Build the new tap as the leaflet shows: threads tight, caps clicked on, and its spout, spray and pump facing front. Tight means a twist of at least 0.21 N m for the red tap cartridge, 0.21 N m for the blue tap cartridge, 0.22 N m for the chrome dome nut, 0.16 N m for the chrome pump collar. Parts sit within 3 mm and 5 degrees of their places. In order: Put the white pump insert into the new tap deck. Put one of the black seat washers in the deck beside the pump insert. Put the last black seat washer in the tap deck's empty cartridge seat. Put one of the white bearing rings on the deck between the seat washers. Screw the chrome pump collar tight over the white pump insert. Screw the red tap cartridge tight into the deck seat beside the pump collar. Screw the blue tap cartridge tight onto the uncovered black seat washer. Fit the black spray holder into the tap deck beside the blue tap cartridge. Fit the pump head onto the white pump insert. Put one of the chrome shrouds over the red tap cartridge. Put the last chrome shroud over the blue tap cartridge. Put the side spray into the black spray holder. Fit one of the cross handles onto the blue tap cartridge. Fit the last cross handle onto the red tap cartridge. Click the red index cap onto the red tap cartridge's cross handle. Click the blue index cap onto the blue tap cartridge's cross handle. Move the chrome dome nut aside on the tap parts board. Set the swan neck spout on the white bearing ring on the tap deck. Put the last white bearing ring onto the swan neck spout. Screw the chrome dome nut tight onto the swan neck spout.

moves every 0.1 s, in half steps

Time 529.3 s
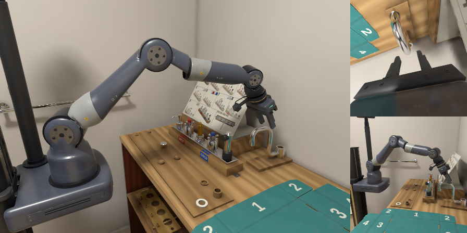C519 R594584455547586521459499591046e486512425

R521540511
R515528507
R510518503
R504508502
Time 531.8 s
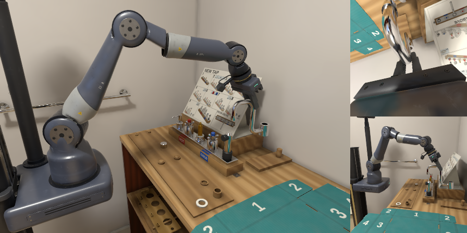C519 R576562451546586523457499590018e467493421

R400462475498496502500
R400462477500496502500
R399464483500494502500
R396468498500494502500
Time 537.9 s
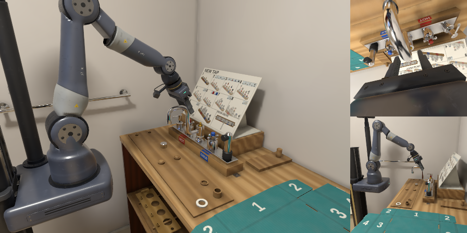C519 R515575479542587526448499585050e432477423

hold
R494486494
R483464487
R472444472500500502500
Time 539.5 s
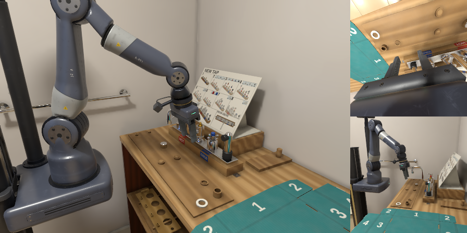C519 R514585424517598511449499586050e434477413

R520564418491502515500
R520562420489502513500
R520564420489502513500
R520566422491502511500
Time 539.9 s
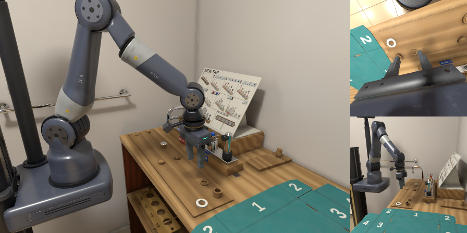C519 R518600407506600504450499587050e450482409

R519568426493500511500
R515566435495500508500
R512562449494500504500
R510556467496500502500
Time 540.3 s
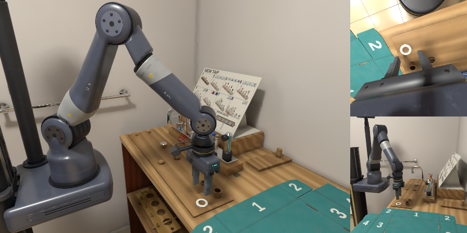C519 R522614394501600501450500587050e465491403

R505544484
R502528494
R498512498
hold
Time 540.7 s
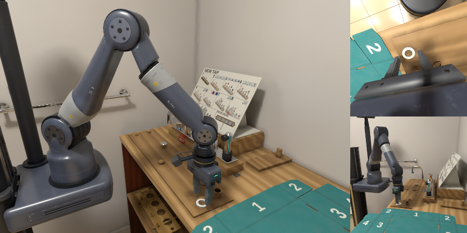C519 R522620392500600500450500587050e470494401

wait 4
R498498502
hold
hold
hold
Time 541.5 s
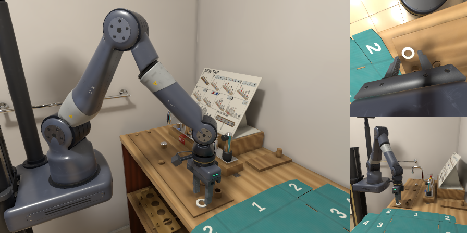C519 R522619393500600500450500587050e469494401

R500514500
R500528500
R500526500
R498518498
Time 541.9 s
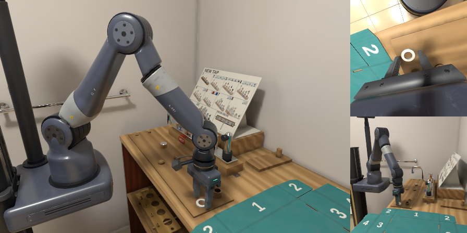C519 R522623393500600500450500587050e472496401

R498508498
hold
hold
R500500500500500500486
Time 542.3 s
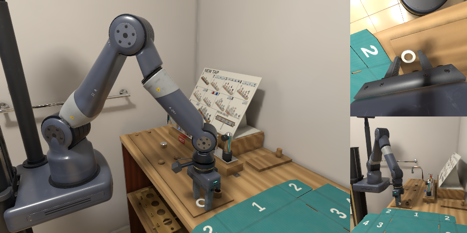C519 R522625393500600500450500587050e473497401

hold
R498498500
hold
R498486504500500500497
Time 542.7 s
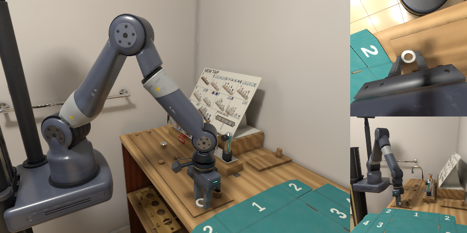C519 R522625393500600500450500587037e473497401

R501462512
R500444534
R503438562
R504444584
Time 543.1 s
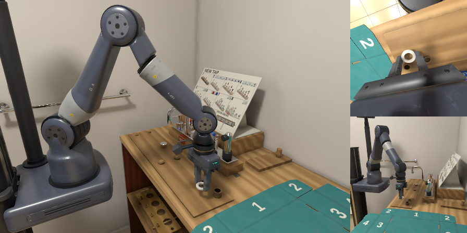C519 R523613403500600500450500587037e467492406

R507452592
R507458596
R507462598
R505464600
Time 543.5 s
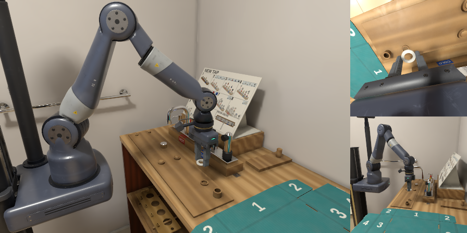C519 R524605421500600500450500587037e462488415

R505464600
R505464598
R507462598
R507464598
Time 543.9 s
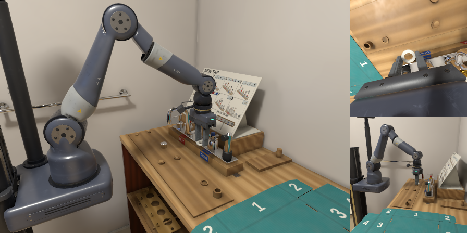C519 R526596446500600500450500587037e460488424

R505464598
R505464600
R507464600
R507470600
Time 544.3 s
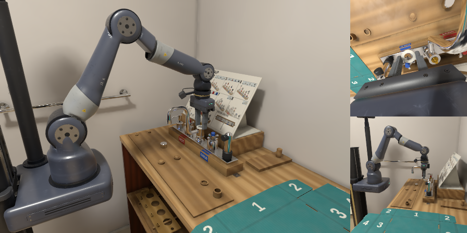C519 R528588469500600500450500587037e460490433

R505478600
R505492592
R505512574
R504528548
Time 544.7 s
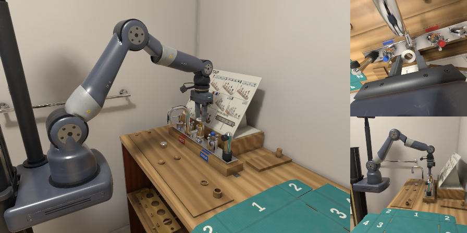C519 R529589487500600500450500587037e463496443

R502536524
R498528506
R498512498
hold
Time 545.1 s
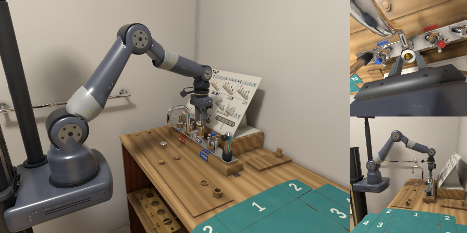C519 R529594489500600500450500587037e465499446

hold
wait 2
R500498496
hold
R498498496
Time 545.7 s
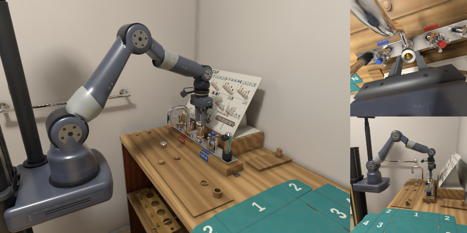C519 R529594489500600500450500587037e465499445

hold
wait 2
R500500498
R500502496
R500504496
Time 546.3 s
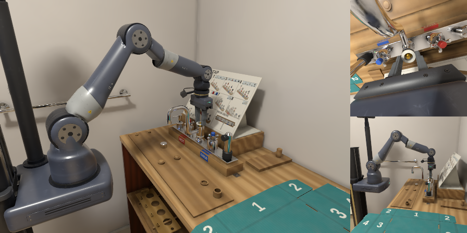C519 R529594489500600500450500587037e465499445

R498506498
R498506498
R498506498
hold
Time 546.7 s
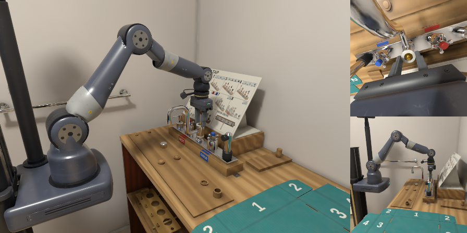C519 R529596489500600500450500587037e466499446

R500500498
hold
hold
R498498498500500500510
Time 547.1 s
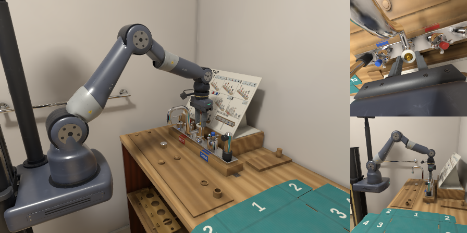C519 R529596489500600500450500587037e466500446

hold
hold
hold
hold
R500498498
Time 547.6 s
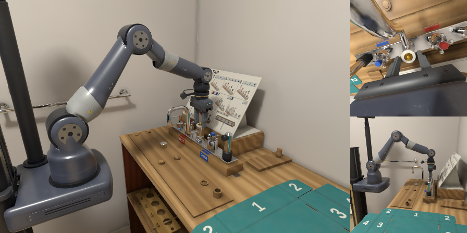C519 R529596489500600500450500587047e466500446

R498486500
R494464502
R477456514
R452468534
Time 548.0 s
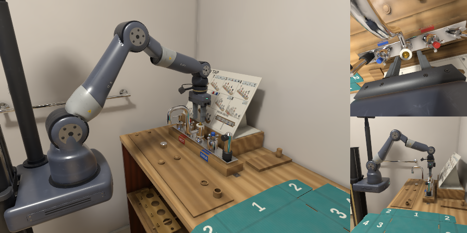C519 R527590490500600500450500587047e463497445

R433492547
R425516550
R420532536
R415538518
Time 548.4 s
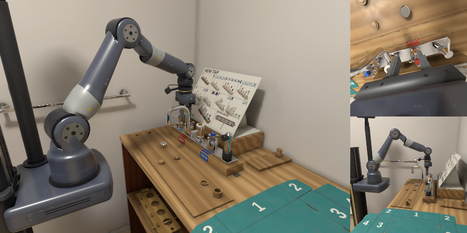C519 R509594501500600500450500587047e456495449

R415538494
R416538472
R423540460
R435546459
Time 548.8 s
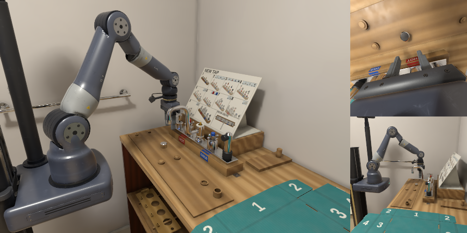C519 R492603495500600500450500587047e448490447

R449554466
R466558476
R481552487
R491542493
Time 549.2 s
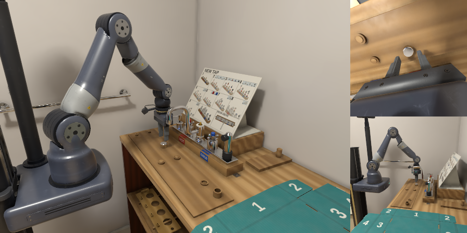C519 R485615491500600500450500587047e448491449

R498526496
hold
hold
hold
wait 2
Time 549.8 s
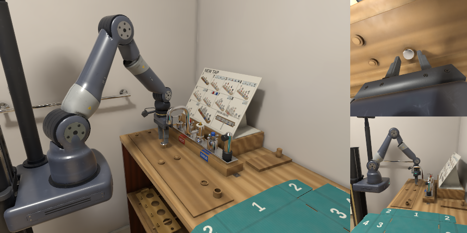C519 R485617491500600500450500587047e450492451

R502498500
hold
R500500498
hold
hold
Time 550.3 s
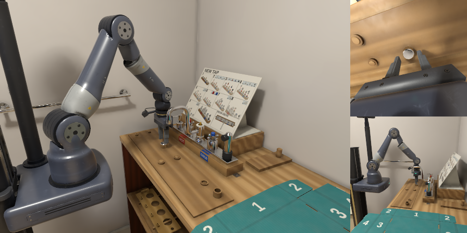C519 R485617491500600500450500587047e450492451

R500514498
R500528498
R500526498
R500516498
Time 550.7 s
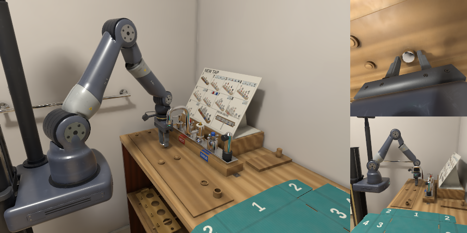C519 R486622491500600500450500587047e452495453

R500508498
R498502498
hold
hold
R500498498500500500460
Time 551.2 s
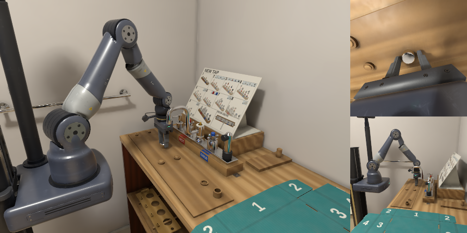C519 R485623491500600500450500587047e452495454

R500498498500500500460
R500498498500502500460
R500500498500500500463
hold
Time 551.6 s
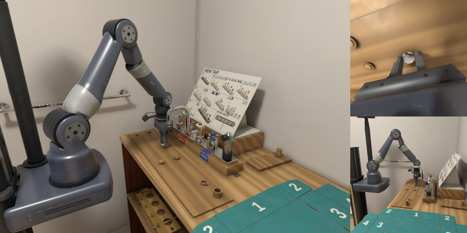C519 R485623491500600500450500587033e452495454

hold
R500496498
R502474500
R506450502
R519430511
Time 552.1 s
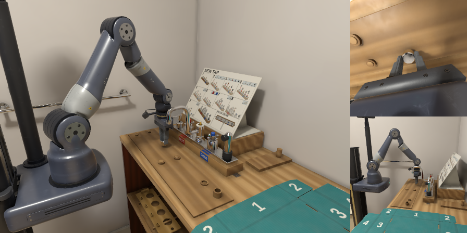C519 R486617491500600500450500587032e450493451

R534422520
R548428531
R563438538
R573446535
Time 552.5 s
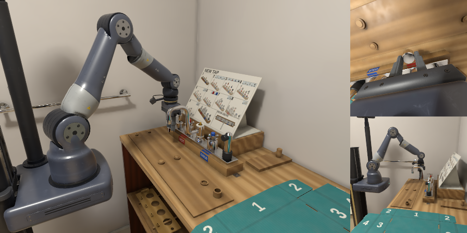C519 R496602498500600500450500587032e450491449

R576448525
R579448506
R577450484
R576452466
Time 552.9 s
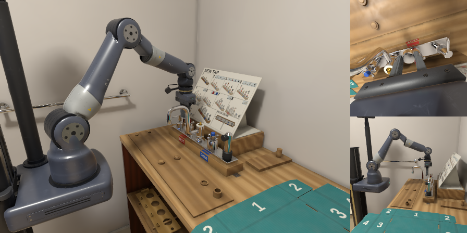C519 R514591500500600500450500587032e457495449

R569460455
R559472454
R549484458
R530504474
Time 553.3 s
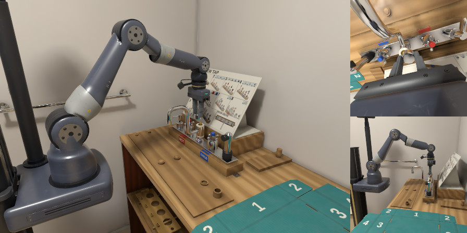C519 R527585491500600500450500587032e462496445

R515516485
R504514494
hold
hold
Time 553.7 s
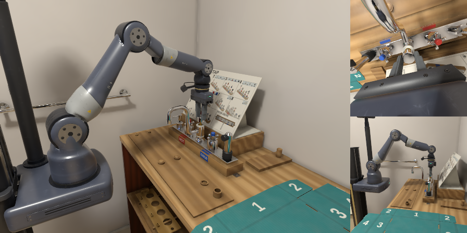C519 R530588489500600500450500587032e464498445

R498498498
hold
hold
hold
hold
R498498496
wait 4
R498500498
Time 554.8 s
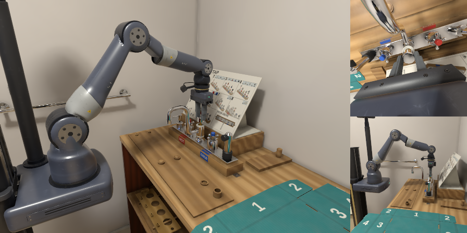C519 R529588489500600500450500587032e464497444

R498504498
R498506498
R498506498
R500506498
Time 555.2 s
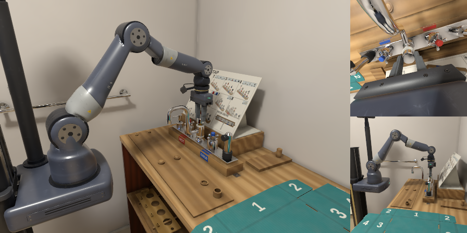C519 R529589489500600500450500587032e464498445

R500506498
R500506498
R498504498
hold
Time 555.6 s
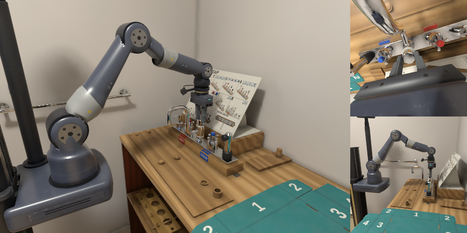C519 R529591489500600500450500587032e465498445

hold
R498500498500546500500
R498500498500594500500
R498500498500608500500
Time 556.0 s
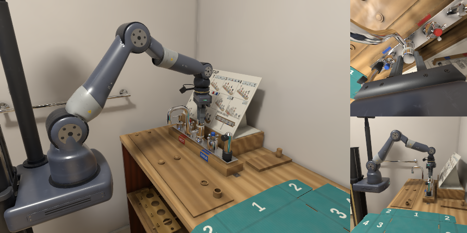C519 R529591489500600500493500600032e465498445

R498500498500608500500
R498500498500608500500
R498500498500610500500
R498500498500608500500
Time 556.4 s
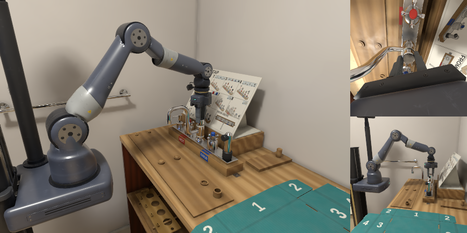C519 R529591489500600500568500573032e465498445

R498500498500610500500
R498502498500610500500
R498502498500610500500
R498502498500610500500
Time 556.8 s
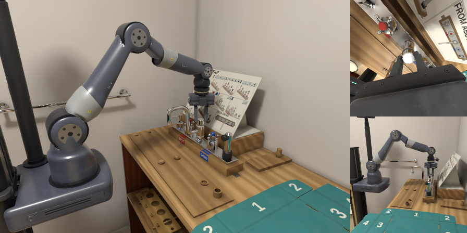C519 R529591489500600500600500499032e465498445

R498502498500608500500
R498502498500610500500
R498502498500602500500
R498502498500562500500
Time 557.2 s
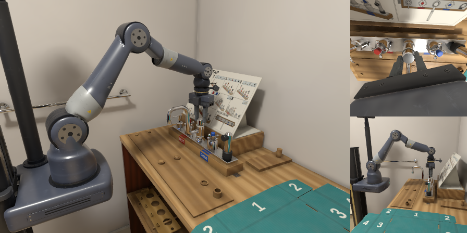C519 R529591489500600500575500434032e465498445

R498502498500520500500
hold
R498502498500500500500
R498498498
hold
hold
hold
R498498498500500500500
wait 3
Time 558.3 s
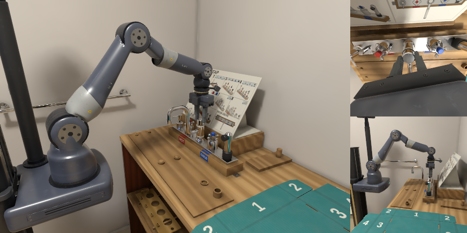C519 R529591489500600500569500427032e464498445

R498498498500500500511
hold
hold
hold
hold
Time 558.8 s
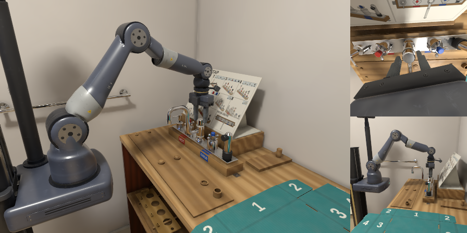C519 R529591489500600500569500427043e464498445

R500500498500468500500
R500502498500422500500
R498502498500392500500
R498500498500384500500
